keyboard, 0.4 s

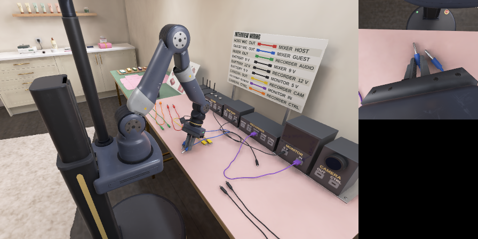R 39 592 727, -29 91 -31, -73 0 69, 12. Base. Camera 1429, -1 51 86, 100 1 0

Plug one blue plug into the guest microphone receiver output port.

> d6 r37 w53 q10 x12
